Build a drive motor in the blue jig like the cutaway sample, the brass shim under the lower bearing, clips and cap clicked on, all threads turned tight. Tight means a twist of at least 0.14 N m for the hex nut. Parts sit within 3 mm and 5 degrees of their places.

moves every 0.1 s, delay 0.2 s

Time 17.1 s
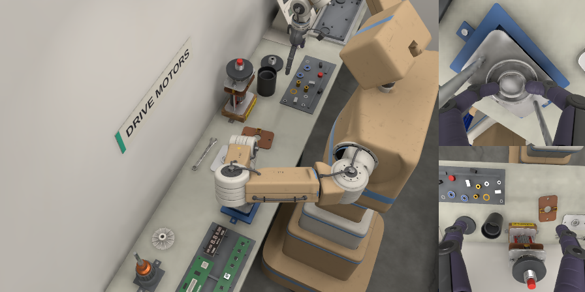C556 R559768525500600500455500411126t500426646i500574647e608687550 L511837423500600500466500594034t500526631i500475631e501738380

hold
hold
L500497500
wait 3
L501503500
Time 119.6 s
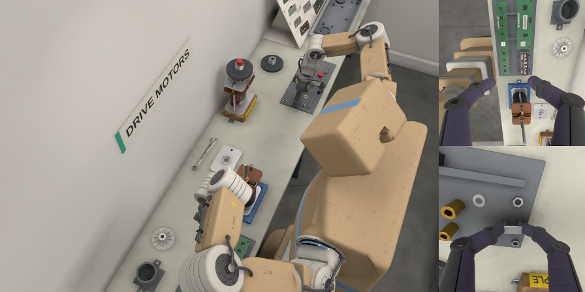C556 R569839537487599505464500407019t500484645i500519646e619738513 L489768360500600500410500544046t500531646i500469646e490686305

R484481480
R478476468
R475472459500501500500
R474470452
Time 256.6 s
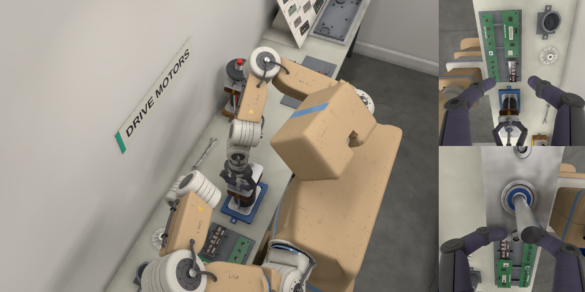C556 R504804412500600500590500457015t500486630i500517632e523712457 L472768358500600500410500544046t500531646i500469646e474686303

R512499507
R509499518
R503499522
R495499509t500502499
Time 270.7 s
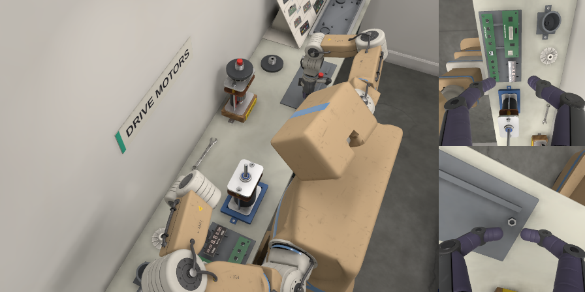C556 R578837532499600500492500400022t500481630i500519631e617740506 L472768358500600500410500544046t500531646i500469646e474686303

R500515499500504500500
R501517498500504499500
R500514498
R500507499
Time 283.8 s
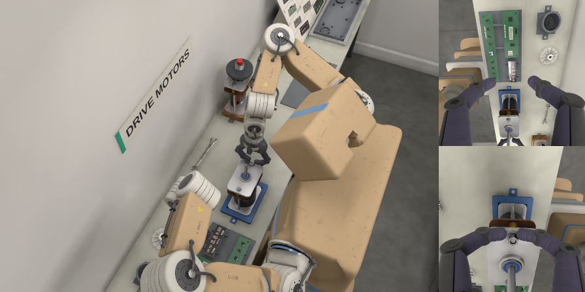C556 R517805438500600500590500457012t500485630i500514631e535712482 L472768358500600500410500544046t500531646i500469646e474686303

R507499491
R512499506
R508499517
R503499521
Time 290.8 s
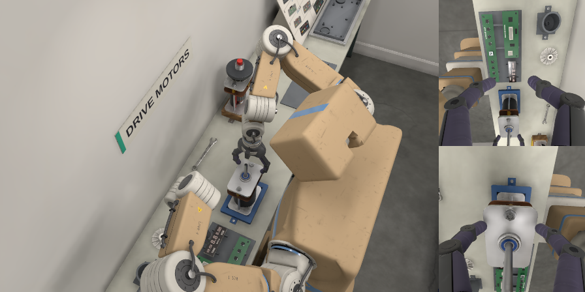C556 R516800432500600500590500457101t500440648i500557649e533709477 L472768358500600500410500544046t500531646i500469646e474686303

hold
Rt500505500i500494500
Rt500512500i500488500
Ri500489500
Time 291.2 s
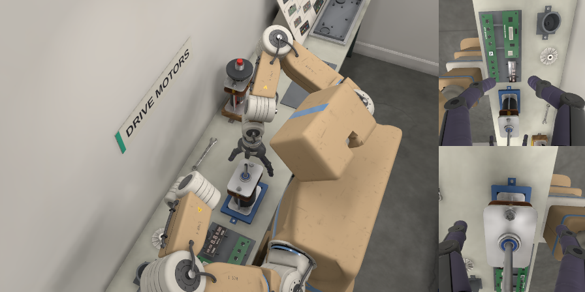C556 R516800432500600500590500457126t500426646i500574647e533709477 L472768358500600500410500544046t500531646i500469646e474686303

Rt500510499i500490499
Rt500507499i500489499
Rt500506500i500489500
Rt500505500i500488500
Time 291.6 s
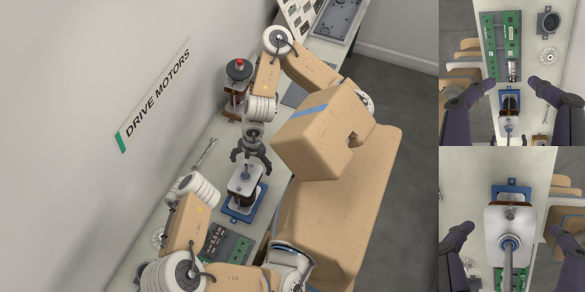C556 R516800432500600500590500457104t500439646i500560647e533709477 L472768358500600500410500544046t500531646i500469646e474686303

Rt500506500i500487500
Rt500507500i500488500
Rt500508500i500488500
Rt500508500i500488500
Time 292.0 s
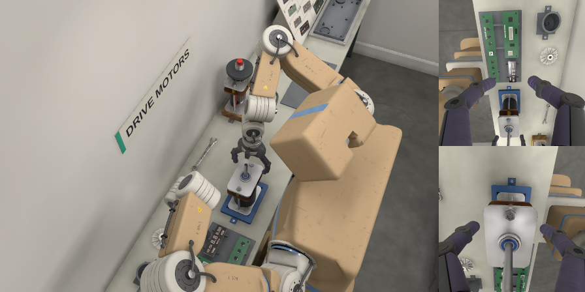C556 R516800432500600500590500457082t500447646i500545646e533709477 L472768358500600500410500544046t500531646i500469646e474686303

Rt500508500i500488500
Rt500508500i500488500
Rt500508500i500488500
Rt500511500i500489500
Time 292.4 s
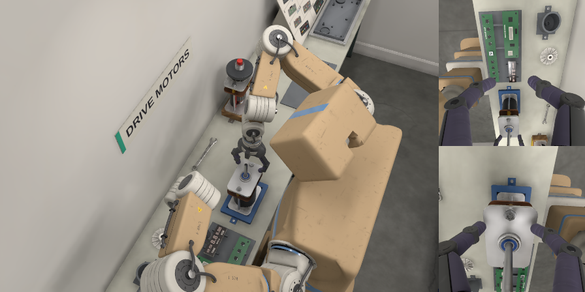C556 R516800432500600500590500457056t500458646i500530647e533709477 L472768358500600500410500544046t500531646i500469646e474686303

Rt500512500i500495500
Rt500512500i500496500
Rt500512500
Rt500504499i500492498
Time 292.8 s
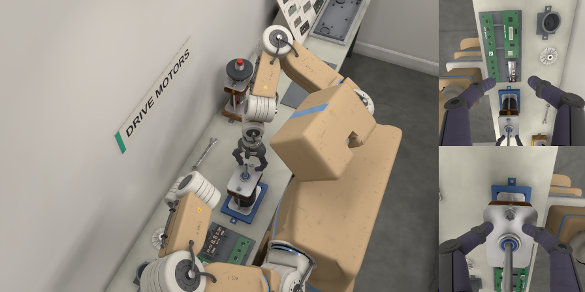C556 R516800432500600500590500457036t500469646i500521647e533709477 L472768358500600500410500544046t500531646i500469646e474686303

Rt500514495i500476490
Rt500505498i500493498
Rt500515495i500484493
Rt500497503i500514505
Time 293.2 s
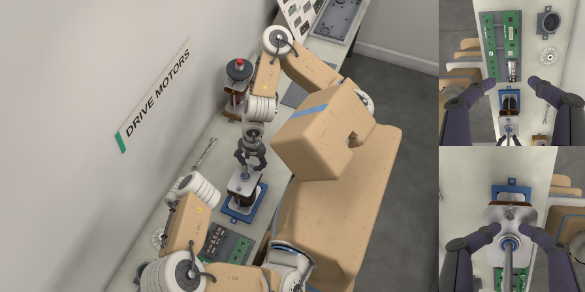C556 R516800432500600500590500457006t500483643i500505641e533709477 L472768358500600500410500544046t500531646i500469646e474686303

hold
R501499500500499500500
R502499500500494500500i500507502
R502499501500487500500
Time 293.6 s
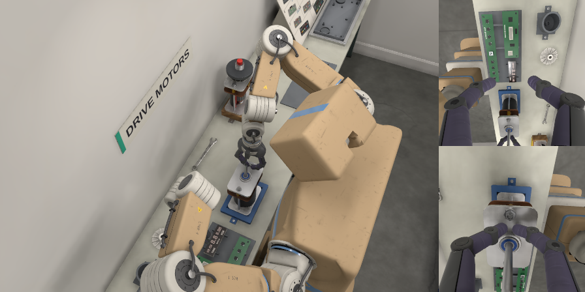C556 R516800432500600500590500457017t500482646i500515645e533709477 L472768358500600500410500544046t500531646i500469646e474686303

R502498503500480501500
R502498504500476501500
R502498504500474500500
R502499503500473500500
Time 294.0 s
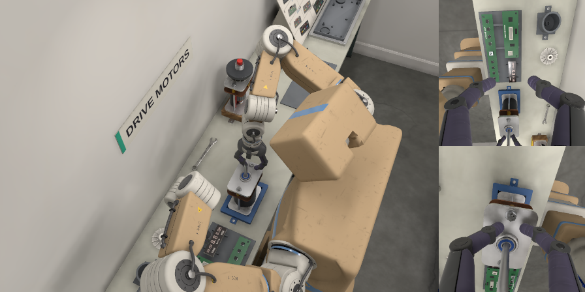C556 R516800432500600500597500477022t500481646i500519646e534708478 L472768358500600500410500544046t500531646i500469646e474686303

R502499503500472500500
R502498503500473500500e503496502
R502498504500474500500
R502499503500474500500
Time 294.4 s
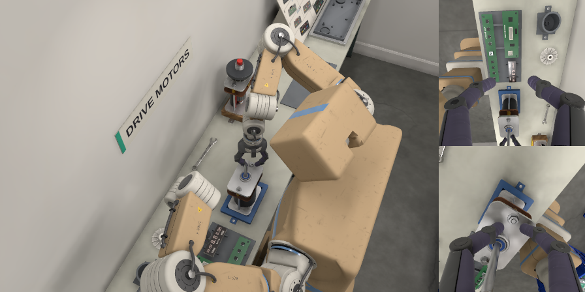C556 R517800434500600500598500521022t500481646i500519646e535708479 L472768358500600500410500544046t500531646i500469646e474686303

R502500503500478500500
R502500502500483500500
R502502501500491500500
R501504500
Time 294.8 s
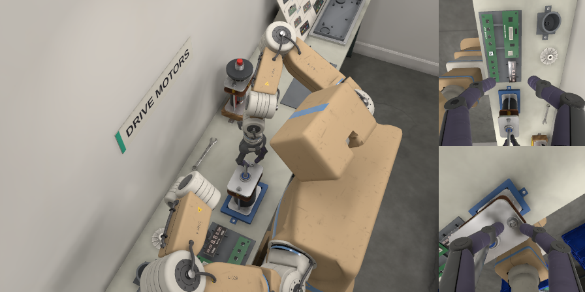C556 R517800435500600500588500548022t500481646i500519646e536707480 L472768358500600500410500544046t500531646i500469646e474686303

R501503500
hold
hold
hold
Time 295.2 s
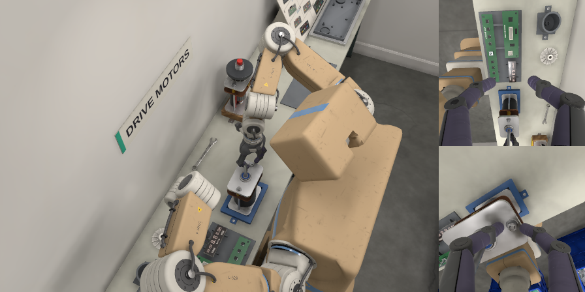C556 R517802435500600500585500553022t500481646i500519646e535708480 L472768358500600500410500544046t500531646i500469646e474686303

Rt500505500i500496500
hold
Rt500505500i500496500
Rt500505500i500496500
Rt500505500i500496500
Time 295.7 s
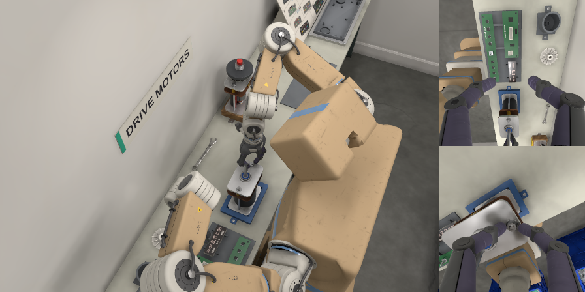C556 R517801435500600500585500552013t500485646i500515646e535708480 L472768358500600500410500544046t500531646i500469646e474686303

Rt500501500i500496500
Rt500502499i500499500
Rt500515493i500480491
Rt500528484i500463477
Rt500536476i500454463
Rt500531479i500459468
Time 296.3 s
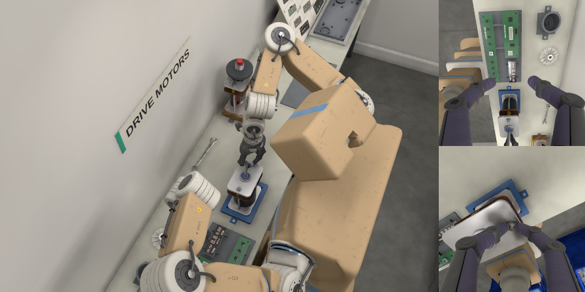C556 R517801435500600500585500552003t500490645i500510645e535708480 L472768358500600500410500544046t500531646i500469646e474686303

Ri500460468
Rt500528480i500459467
Ri500458466
hold
R501501500500508501500
R501501500500524501500
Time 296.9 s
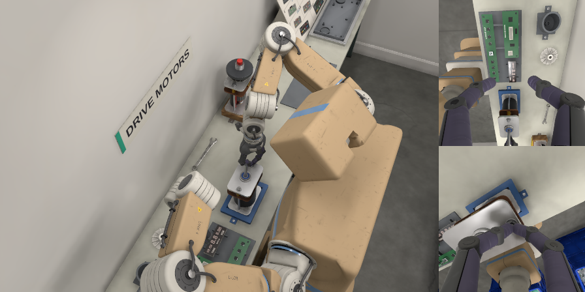C556 R517801436500600500585500552000t500494643i500508644e536708480 L472768358500600500410500544046t500531646i500469646e474686304

R501501500500537500500
R501501500500542500500e499502500
R501501500500542500500
R501501500500542500500
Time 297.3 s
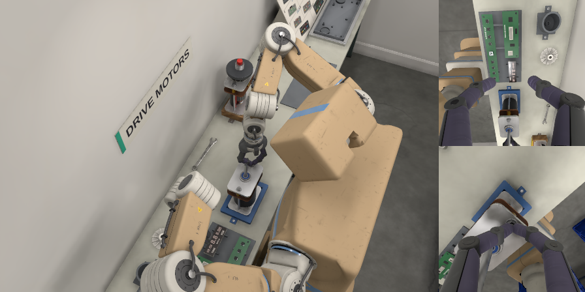C556 R517801435500600500599500510000t500494643i500508644e535709481 L472768358500600500410500544046t500531646i500469646e474686304

R501501500500534500500
R501501500500517500500
hold
hold
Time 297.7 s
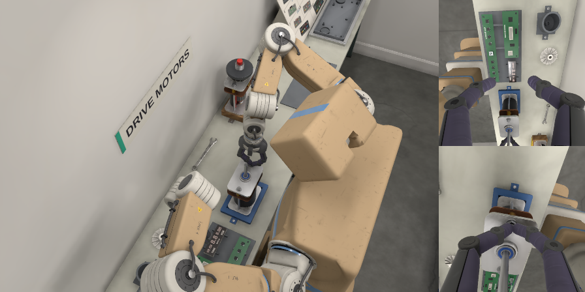C556 R517801435500600500594500466000t500494643i500508644e535709481 L472768358500600500410500544046t500531646i500469646e474686304

R501501500500517500500
R501501499500534500500
R501501499500542500500e499501499
R501501500500542500500
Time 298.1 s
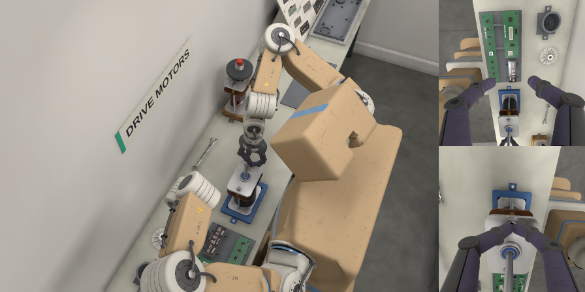C556 R517801435500600500580500440000t500494643i500508644e535710481 L472768358500600500410500544046t500531646i500469646e474686304

R502501500500543500500
R502501500500540500500
R502501500500526500500
hold
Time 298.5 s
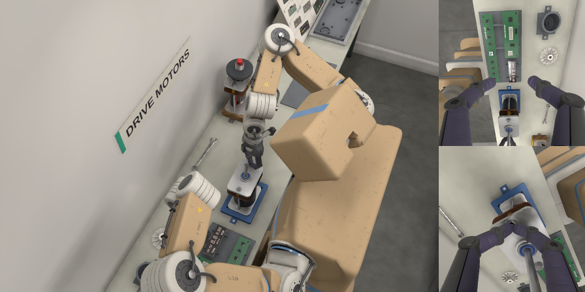C556 R517801435500600500539500408000t500494643i500508644e535710481 L472768358500600500410500544046t500531646i500469646e474686303

hold
hold
R502501499500514500500e500495497
R502501499500526500500e500492494
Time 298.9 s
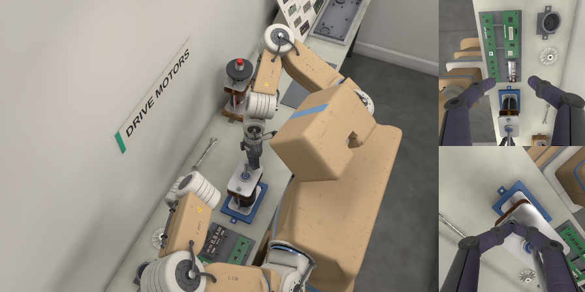C556 R517801435500600500531500405000t500494643i500508644e535710481 L472768358500600500410500544046t500531646i500469646e474686303

R502501499500521500500
hold
hold
hold
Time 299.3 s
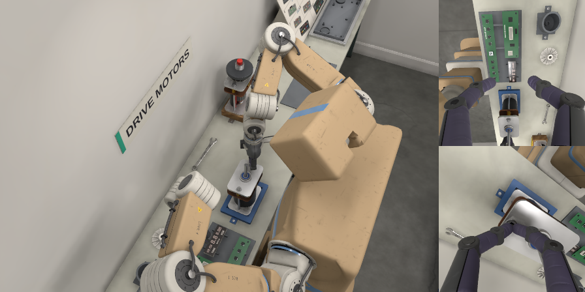C556 R517801435500600500506500400000t500494643i500508644e535708480 L472768358500600500410500544046t500531646i500469646e474686303

Rt500526483i500462471
Rt500512493i500478487
Rt500494501i500502500
Rt500487502i500511502
Rt500485503i500513503
Rt500484504i500513503
Rt500490502i500505501
Rt500499500i500501500
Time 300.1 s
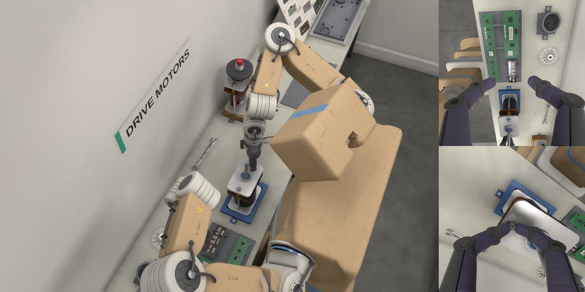C556 R517801435500600500506500400018t500482645i500517646e535708480 L472768358500600500410500544046t500531646i500469646e474686303

R501499500500490500500t500503500
R501499500500472500500
R501499500500458500500
R501499500500453500500e501496498
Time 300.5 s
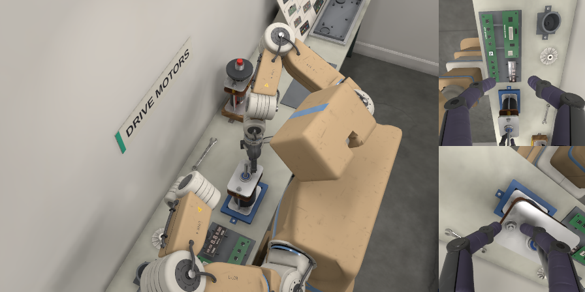C556 R517802435500600500524500403023t500479646i500519647e535708480 L472768358500600500410500544046t500531646i500469646e474686303

R501499500500452500500
R501499500500452500500
R501499499500453501500
R501499499500453501500t500501499
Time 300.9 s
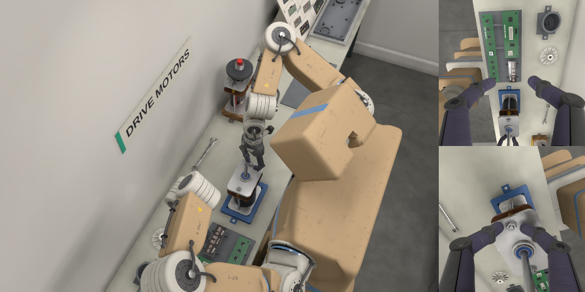C556 R517802435500600500580500440023t500480646i500519647e535707479 L472768358500600500410500544046t500531646i500469646e474686303

R502499500500453500500e501497499
R502499500500453500500
R501499500500452500500
R501499500500452500500
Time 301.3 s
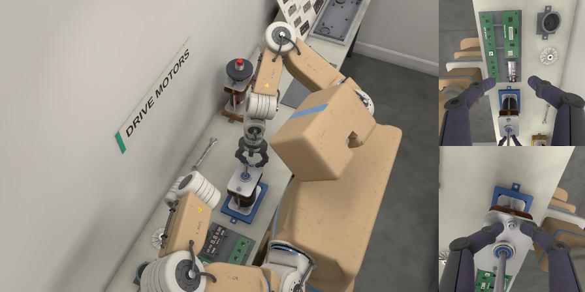C556 R517802435500600500600500503022t500481646i500519647e536706479 L472768358500600500410500544046t500531646i500469646e474686303

R501499500500463500500t500499501
R501499500500482500500
hold
hold
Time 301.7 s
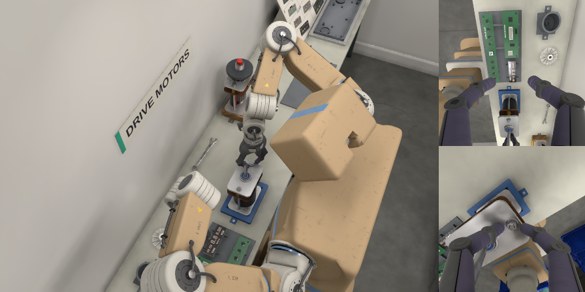C556 R517802435500600500586500551022t500481646i500519647e536706479 L472768358500600500410500544046t500531646i500469646e474686303

Rt500506500i500495500
hold
Rt500506500i500495500
R502499500t500506500i500495500
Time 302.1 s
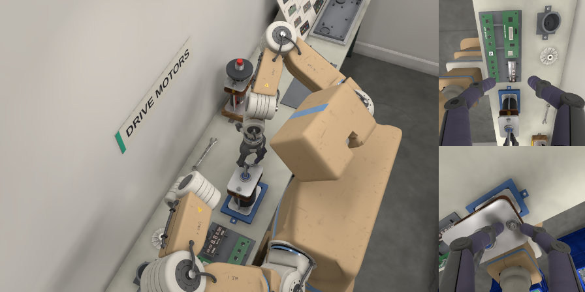C556 R517802435500600500586500552018t500483646i500518647e536706479 L472768358500600500410500544046t500531646i500469646e474686303

Rt500506500i500495500
Rt500501500i500495500
Rt500508496i500489495
Rt500522488i500469482
Rt500533478i500456466
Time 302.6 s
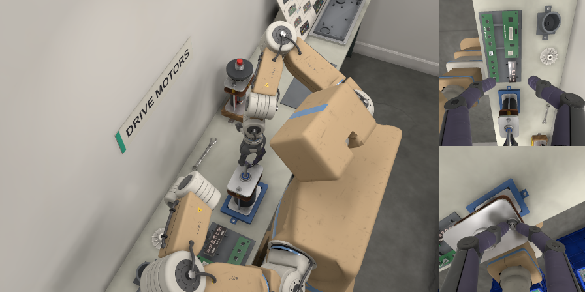C556 R517801435500600500586500552008t500488646i500512647e536706479 L472768358500600500410500544046t500531646i500469646e474686303

Rt500535476i500455464
Rt500528481i500459468
Rt500528480i500459467
Ri500458466
hold
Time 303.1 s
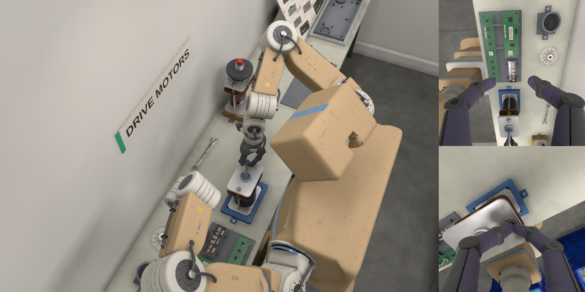C556 R517801435500600500586500552000t500494644i500508645e536705479 L472768358500600500410500544046t500531646i500469646e474686304

hold
R500501500500521500500e499500499
R500501500500543500500
R500501500500553501500
R501501500500551501500
R501501500500534500500
